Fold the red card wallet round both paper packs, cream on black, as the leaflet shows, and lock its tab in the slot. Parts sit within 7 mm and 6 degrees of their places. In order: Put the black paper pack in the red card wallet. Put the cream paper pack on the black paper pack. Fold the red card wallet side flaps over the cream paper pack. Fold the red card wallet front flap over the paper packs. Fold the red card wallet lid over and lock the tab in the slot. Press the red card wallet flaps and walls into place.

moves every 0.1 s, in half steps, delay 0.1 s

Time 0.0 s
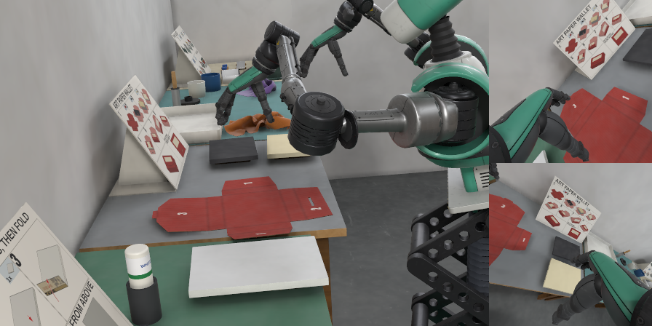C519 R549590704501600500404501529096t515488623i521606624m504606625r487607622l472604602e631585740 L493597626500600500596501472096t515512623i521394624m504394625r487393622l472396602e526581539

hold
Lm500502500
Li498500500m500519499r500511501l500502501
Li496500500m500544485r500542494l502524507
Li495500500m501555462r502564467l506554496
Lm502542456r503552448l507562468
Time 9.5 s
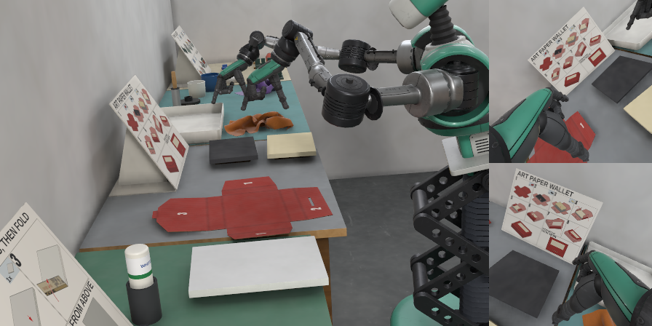C519 R479620771502594466400500494072t515488623i515606624m506544575r490540566l479539559e582591774 L503604680500600506599501484072t515512623i515394624m506456575r490460566l479461560e548585594

R491540489 L447578549518486501500
R493540490501502501500 L447578549520486500500e493536533
R493540490 L447578549520486500500e495536534
R494540489 L447576549521486501500e495536537
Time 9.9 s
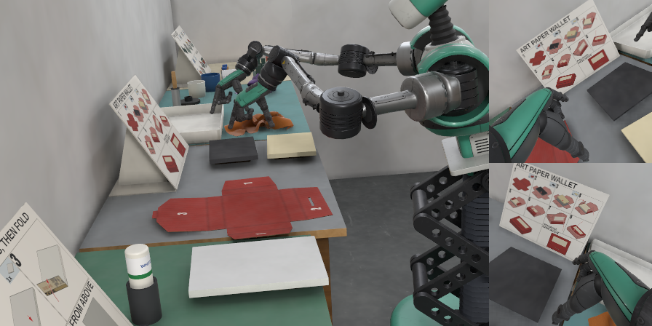C519 R477628769501594466400499494072t515488623i515606624m506544575r490540566l479539559e581595773 L492619689500598518600502494072t515512623i515394624m506456575r490460566l479461560e546593600

R493540490 L451574547518488501500
R494536492 L454566542517488503500
R493524493499500501500 L464550532513490501500
R497516494 L478532520510494501500
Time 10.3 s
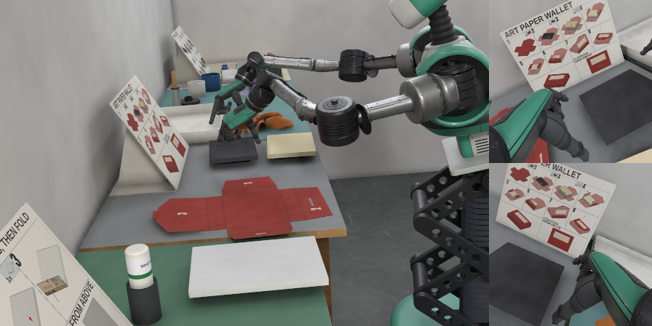C519 R476636768501594466400499495072t515488623i515606624m506544575r490540566l479539559e581598771 L482634699498595530600502502072t515512623i515394624m506456575r490460566l479461560e545600608

L490514510
hold
hold
hold
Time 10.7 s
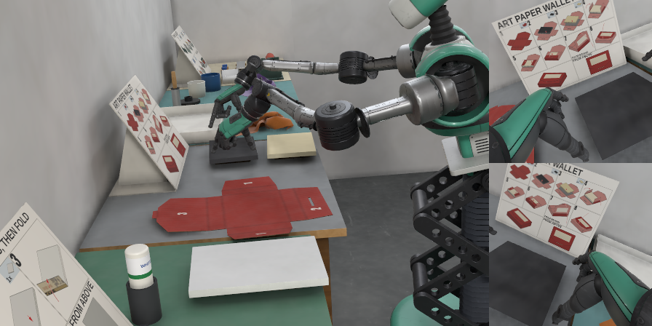C519 R475638767501594466400499495072t515488623i515606624m506544575r490540566l479539559e580599771 L479638702497594534600502505072t515512623i515394624m506456575r490460566l479461560e545602611

hold
hold
L500498500
R501498501
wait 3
R503518500 L500514503
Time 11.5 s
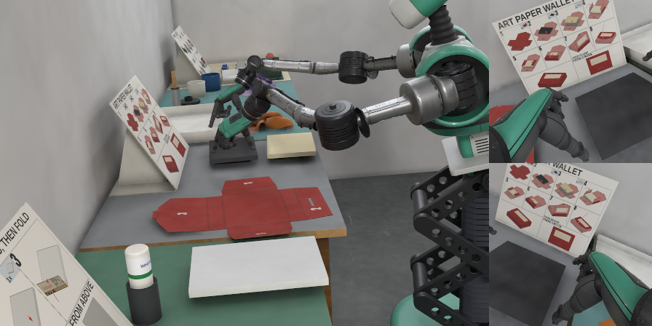C519 R475638767501594466400499495072t515488623i515606624m506544575r490540566l479539559e581599771 L479638702496594534600502505072t515512623i515394624m506456575r490460566l479461560e545602611

R506538500 L499530504
R508558500 L499548507
R507560498 L497548509
R507542490e511518508 L500534514
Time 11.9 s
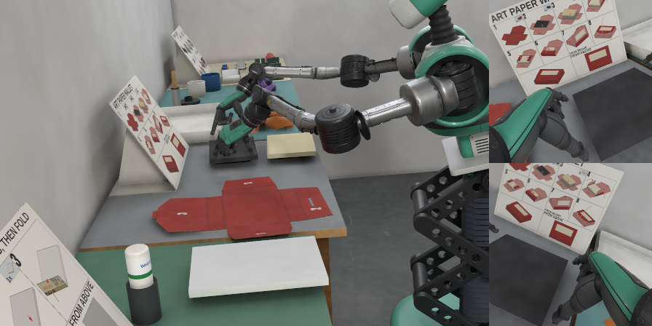C519 R476644767501594466400499495072t515488623i515606624m506544575r490540566l479539559e582602771 L478643703497594534600502505072t515512623i515394624m506456575r490460566l479461560e546605612

R504518482e511508508 L500514520
R502504477 L500502523
R503498480 L500496520
R501484487 L500484514
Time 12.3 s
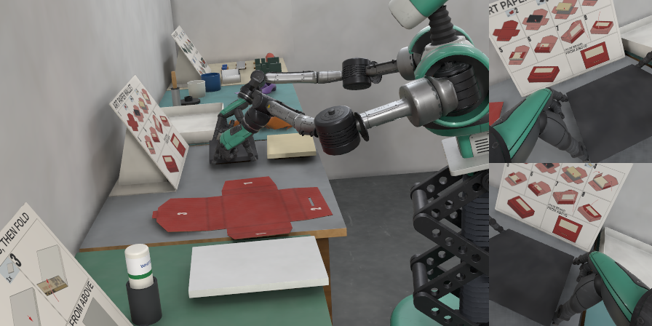C519 R477650764501594466400499495072t514488623i515606624m506544575r490540566l479539559e583605772 L478648707497594534600502505072t514513623i514395624m506456575r490460566l479461560e546607616

R501470490 L500470508e496482504
R500458492t504500500 L500456506t505500500e494476500
R501456490t505500500 L504456504i503500500
R501470490t506499500i504500500 L504468504t507500500i504500500
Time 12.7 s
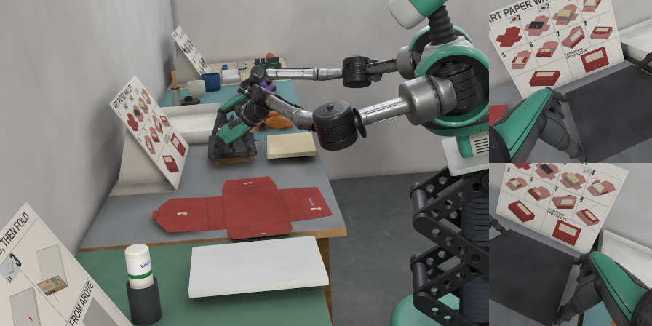C519 R477645764501594466400499495071t512488623i513606623m506544575r490540566l479539559e584604774 L477643707496594534600502506072t511512623i513394623m506456575r490460566l479461560e545604617

R500484492i504499501 Lt507500501
Rt507500501 Lt507500501
Rt508500501i505500501 Lt508499501i504500501
Lt509499501i505500501
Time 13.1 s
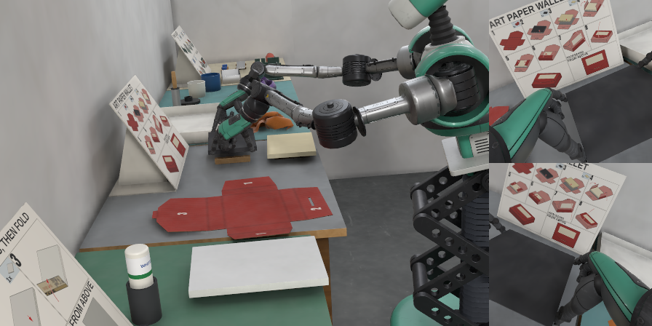C519 R477643764501594466400499495072t512488623i513606623m506544575r490540566l479539559e584603774 L478641707497594534600502506073t512513623i514395623m506456575r490460566l479461560e545603617

R501494487t509500500 L504494504
R502496475i505499501 L506494491i505500500
R504496456t509500500 L508494474t509499500
R509498428i505499501 L513496446t510499500
